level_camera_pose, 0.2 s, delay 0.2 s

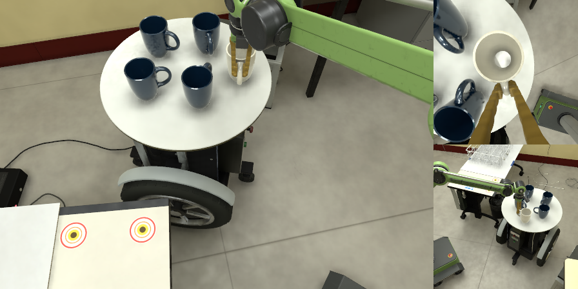R 59 762 693, 0 100 3, 100 0 -6, 10. Camera 1608, -1 86 50, 100 1 0
R515691423500600503600500494010

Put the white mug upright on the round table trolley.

R515691424500600502600500494000
